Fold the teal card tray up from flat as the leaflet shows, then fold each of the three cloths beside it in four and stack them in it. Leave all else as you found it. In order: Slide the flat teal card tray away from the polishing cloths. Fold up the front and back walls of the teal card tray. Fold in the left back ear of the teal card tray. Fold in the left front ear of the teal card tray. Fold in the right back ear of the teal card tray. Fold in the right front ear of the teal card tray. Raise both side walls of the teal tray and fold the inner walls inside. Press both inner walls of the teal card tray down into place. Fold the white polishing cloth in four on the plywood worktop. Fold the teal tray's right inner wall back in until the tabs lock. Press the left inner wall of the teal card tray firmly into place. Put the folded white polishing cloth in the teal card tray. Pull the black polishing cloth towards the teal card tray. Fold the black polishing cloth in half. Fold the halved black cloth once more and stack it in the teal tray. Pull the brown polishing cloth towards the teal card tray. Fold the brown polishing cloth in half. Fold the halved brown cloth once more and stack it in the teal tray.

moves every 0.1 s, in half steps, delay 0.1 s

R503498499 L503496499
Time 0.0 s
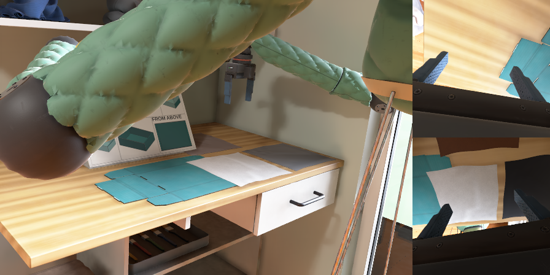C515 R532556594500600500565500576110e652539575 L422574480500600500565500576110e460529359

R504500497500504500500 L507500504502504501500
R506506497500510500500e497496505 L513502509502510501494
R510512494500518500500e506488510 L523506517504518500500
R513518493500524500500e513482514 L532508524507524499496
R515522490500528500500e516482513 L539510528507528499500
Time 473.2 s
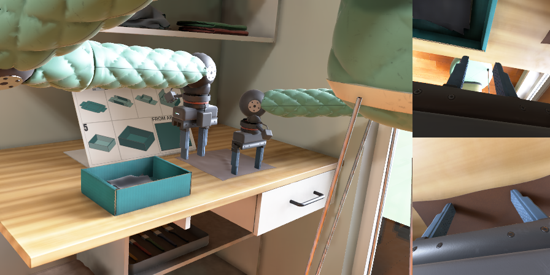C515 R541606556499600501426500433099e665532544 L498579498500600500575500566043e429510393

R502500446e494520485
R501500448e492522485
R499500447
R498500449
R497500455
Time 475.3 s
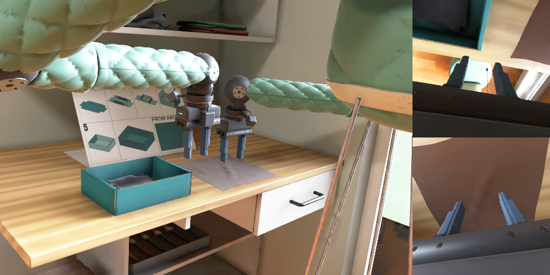C515 R526596554500600500425500434061e652537545 L501579500501600500575500566043e430512396

R445496564 L563510548
R444498561502502501495 L565514553
R452504556e433508502 L563520552500502500500
R459508546502504501497 L561524551
R469508536 L562530554
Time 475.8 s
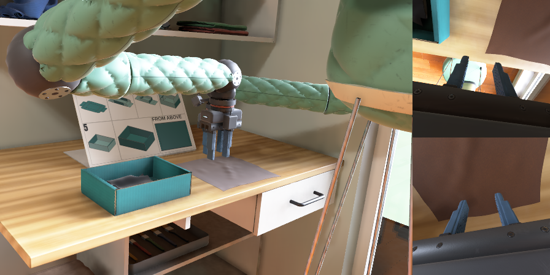C515 R512597571500600499424500435048e636537548 L516583514501600499576500565043e441516413

R479506523 L560532553e558520565
R489502512 L560534553e559516564
L558534552502502501500
L553532545
L545530538503502499500
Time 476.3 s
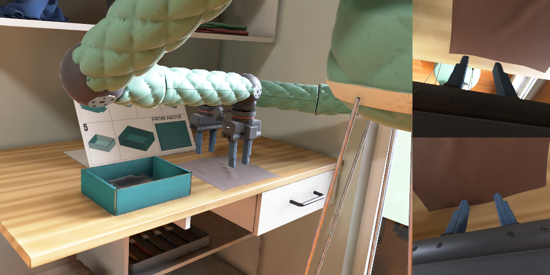C515 R507599577500600500423500437045e630538548 L532593528500600499577500564043e456521429

L530522528503502499500
L524514520
L511504508
L504500500
hold
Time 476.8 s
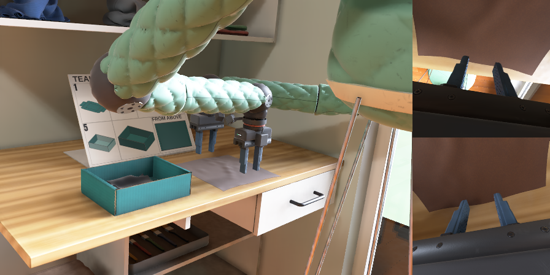C515 R507599577500600500423500437045e630538548 L540598536500600500578500563043e465525436

hold
R502510496 L500512500
R502524496 L500526500499500502500e515504510
R502528496 L501528498
R501522498 L501522498
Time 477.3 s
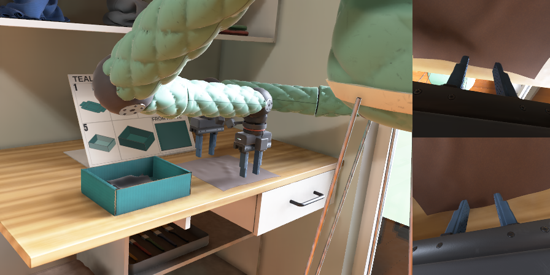C515 R507603577500600500423500437045e630539547 L540603536500600500578501563043e466525436

R499514497 L501514498
R499508497 L499508497
R499502497 L499502497
L500500496
R501498498
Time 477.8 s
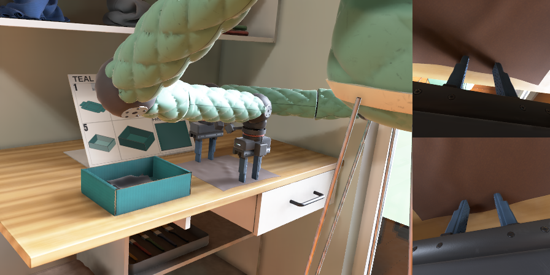C515 R507606577500600500423500437045e629540547 L540606536500600500578500563043e467527436

hold
L501500498
hold
R501498498500500500490 L501498498500498500492
R501498498500500500490
R502498496500500500490 L499500497500500500500
R500498496500500500503
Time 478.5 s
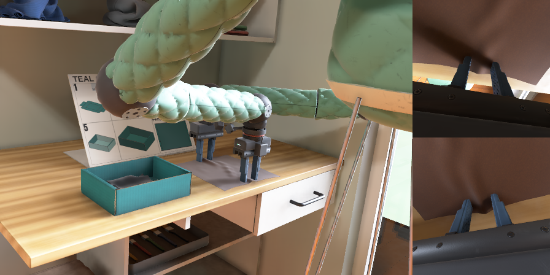C515 R507606577500600500423500437035e629540547 L541606536500600500577500564035e467527436

hold
R499498497500500500490 L499498497500500500492
R501498498500500500490
R501498498500500500490
hold
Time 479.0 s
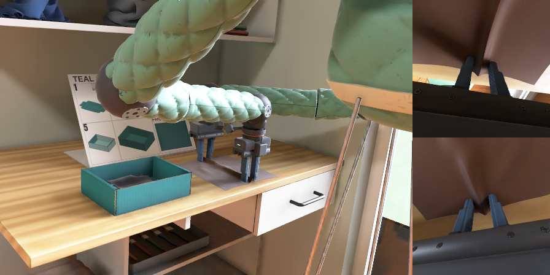C515 R507606577500600500423500437028e629540547 L540606536500600500577500564027e467527436

R499498497500500500491 L502500496502500501492
hold
R500498496500500500503 L500498496500500500500
hold
R501498498
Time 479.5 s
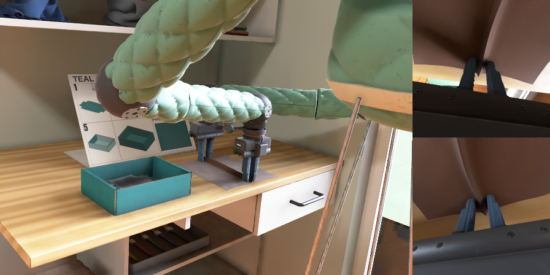C515 R507606577500600500423500437022e629540547 L540606536500600500577500564019e467527436

R501498498500500500490 L501500498500500500492
R501498498500500500490
R501498498500500500490
hold
R499498497500500500494 L499498497500500500494
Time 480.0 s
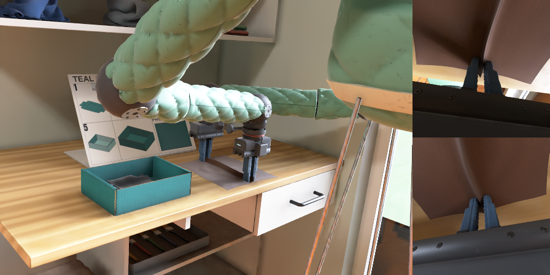C515 R507606577500600500423500437011e629540547 L541606536500600500577500564011e467527436

R499498497500500500494 L499498497500500500494
hold
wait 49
R501488498 L501490498
R501478498 L501480498
R499466497 L499466497
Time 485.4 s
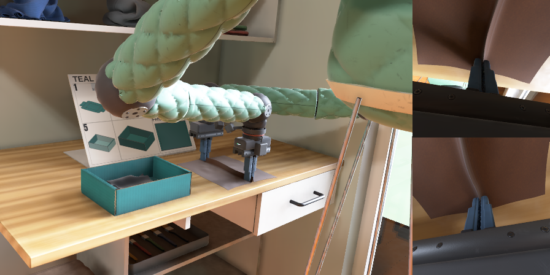C515 R507604577500600500423500437002e630539547 L540604536500600500577500564002e467526436

R500460496 L500460496
R500456496 L500456496e494482511
R499456497 L500456496e493480512
R497454496 L499456497
R497456496 L500458496
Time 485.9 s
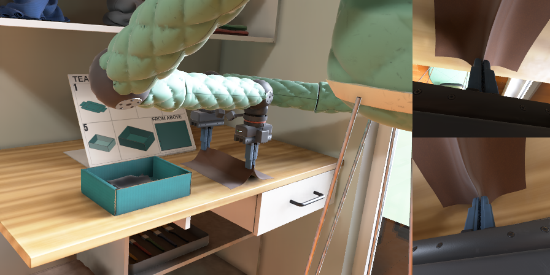C515 R507595577500600500423500437002e630537549 L540595536500600500577500564002e464523437

R497456496 L498456495
R496456495 L497456494
R495456493 L495458493
R494458490 L494458490
R491458488e478500502 L491458486e487482502
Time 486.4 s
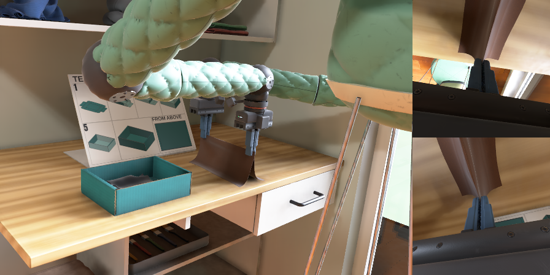C515 R505584576500600500423500437002e630534551 L539584535500600500577500563002e461519437

R487460486 L490462485e486482501
R483466482 L483468482
R478472477 L478472477
R476482473 L476480473
R472486471 L475486471
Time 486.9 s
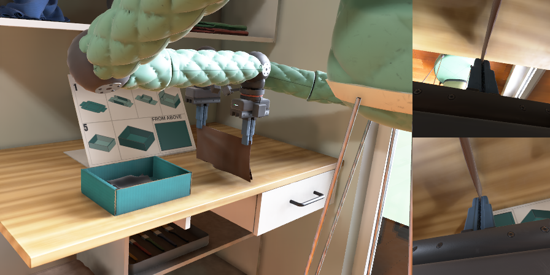C515 R500576572500600500423500437002e625534552 L534576530500600500577500563002e454515433

R471488469 L473490470
R471490469 L473492470
R473494470 L471494469
R471496469 L471496469e477492476
R472498471 L471498469
